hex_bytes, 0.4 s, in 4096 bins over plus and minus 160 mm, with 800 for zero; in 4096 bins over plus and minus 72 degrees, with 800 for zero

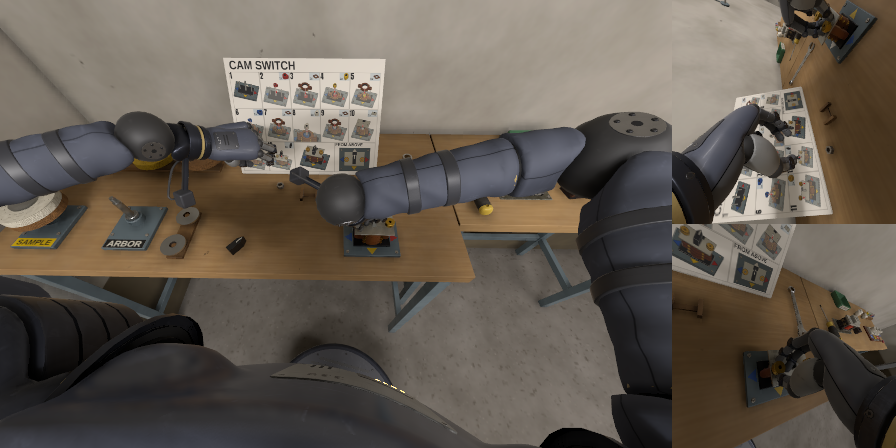R 57 453 309, 0 100 0, 59 0 81, 7, tips 10 37 123, 25 63 125, 6 55 122, -10 43 56, -22 42 51. L -183 382 436, 4 82 57, -97 16 -17, 29, tips 15 -24 125, 24 -68 125, 7 -69 125, -10 -40 66, -21 -39 59. Head 14 56. Camera 1394, 0 83 56, 100 0 0

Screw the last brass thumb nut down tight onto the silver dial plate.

80F80B7B88008015E3DE47437168438238CD83C7FF8378128008008008008008008007FE800800800800B1F800800800800800800800800800800800800800800800800800
